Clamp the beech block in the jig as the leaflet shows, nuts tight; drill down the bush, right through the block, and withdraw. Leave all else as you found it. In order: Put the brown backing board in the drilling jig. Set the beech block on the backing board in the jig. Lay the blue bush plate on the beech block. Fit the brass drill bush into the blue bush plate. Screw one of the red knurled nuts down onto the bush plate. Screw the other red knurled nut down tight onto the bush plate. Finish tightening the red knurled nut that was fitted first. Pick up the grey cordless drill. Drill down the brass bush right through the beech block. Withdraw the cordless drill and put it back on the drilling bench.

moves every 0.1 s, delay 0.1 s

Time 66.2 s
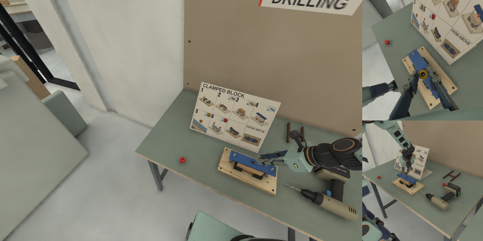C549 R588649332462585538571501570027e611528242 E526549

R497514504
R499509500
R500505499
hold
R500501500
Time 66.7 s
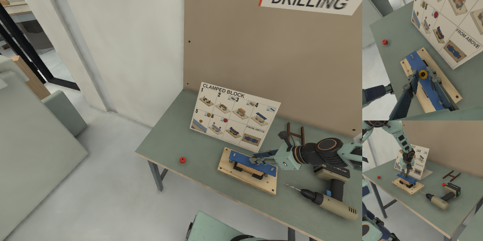C549 R585655335462584538570500571027e614533248 E526549

hold
hold
hold
R501503499
R501506499501500501500
R501507499
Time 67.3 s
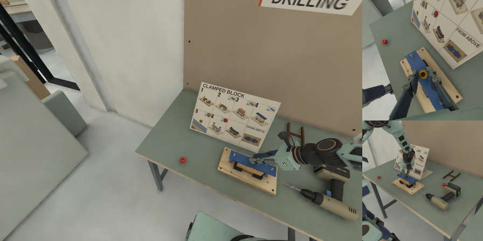C549 R585656335462584538570500571027e614533248 E526549

R501507499
R500507499
R500506500
R500505500
R501504500
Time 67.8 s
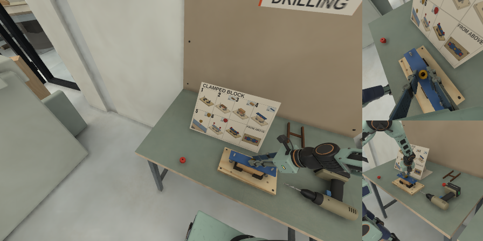C549 R585660335461583539570500571027e616537248 E526549

R501503500
hold
hold
R500502500500500500517
hold
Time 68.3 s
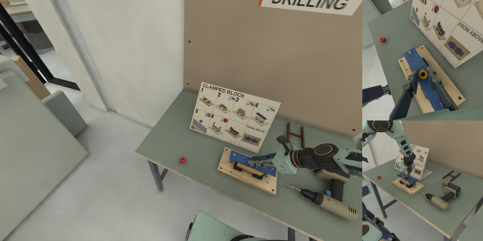C549 R586661335461583539570500571027e617537249 E526549

hold
R500501500
hold
hold
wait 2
R500491500e498496494
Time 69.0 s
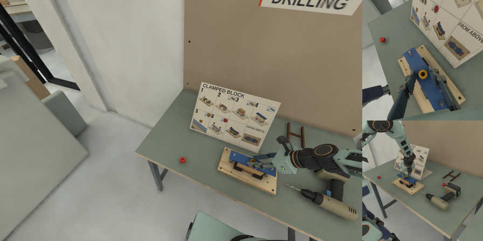C549 R586661335461583539570500571043e617538249 E526549

R500480500500500500507
R500469499
R500464500500500500513
R500471500
R499482500
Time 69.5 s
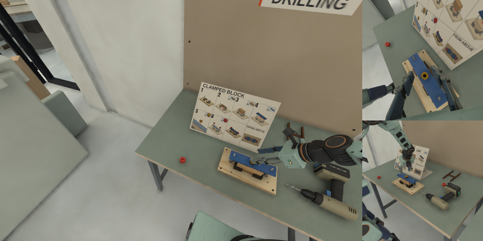C549 R586647335461584539571499571057e612530243 E526549

R500492500
hold
hold
hold
hold
hold
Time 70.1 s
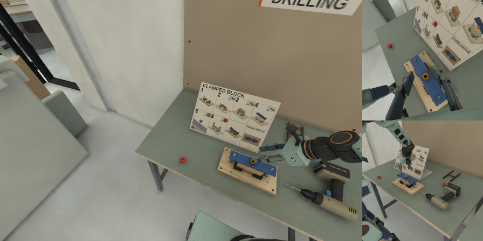C549 R586644335461583539570500571057e610527242 E526549

R500500501500499500500
R500500501501497499500
R501500502502495498500
R502499504503492497500
R503499505505489495500
R504500506506486494500
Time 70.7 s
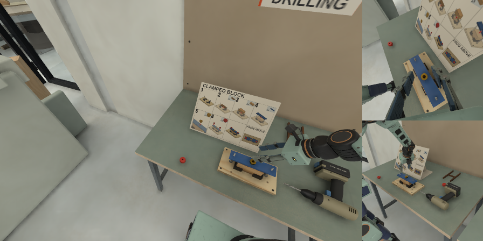C549 R586644336460583538565496576057e611528242 E526549

R505499507507483493500
R506499509508480492500
R508500509509479490500e505507505
R509500510510477489500e505507506
R510500510510474489500e507510506
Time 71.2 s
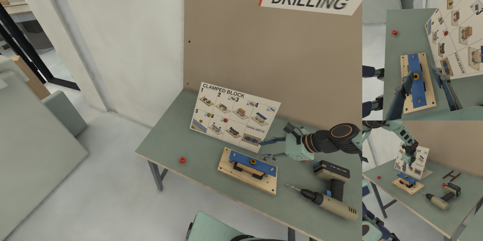C549 R589643340460584537534476591057e614533243 E526549

R512500511511472488500
R513501512512471487500
R515502512512470486500
R517502512512468485500e507513508
R518503512513467485500e507513508
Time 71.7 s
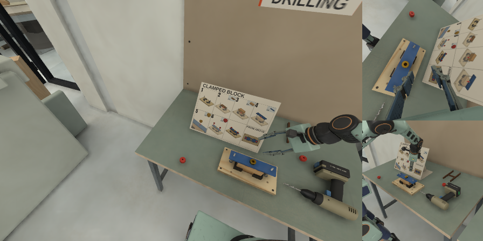C549 R596644346461586534475455586057e619540246 E526549

R520504513513466484500e508516508
R522504512512466483500
R523505512511465483500
R525506511510465484500
R526507510510466484500
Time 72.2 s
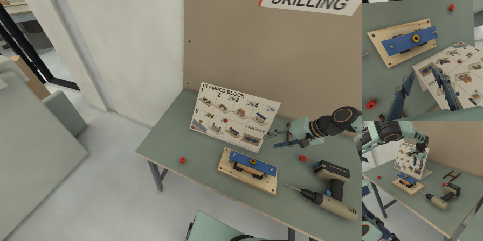C549 R608646353467590530418457538057e623550251 E526549

R527508509509465483500e506519508
R527508509508465483500e505519509
R528509507506467484500e504518509
R529510505505467485500e504519509
R529511504504467485500e503518509
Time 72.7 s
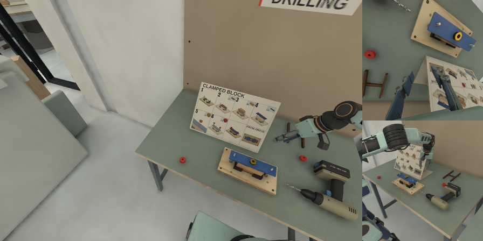C549 R623651357477594526406484471057e626560256 E526549

R529512502503468486500e503519508
R527512500502470487500e502517507
R526513498501471488500e502518508
R525513497499472489500e501518508
R524513496498473490500e500516508
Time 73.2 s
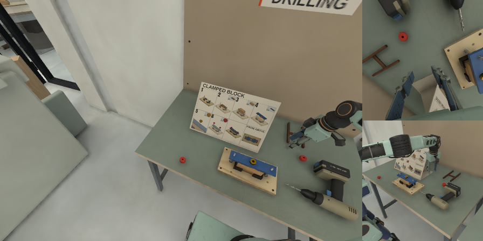C549 R638657358486597519438507422057e628571260 E526549

R522513495498475491500e500514507
R520512494498477492500e500513505
R519512493497479493500e500514507
R517512492496481495500e499514505
R515512492496482496500e499513506
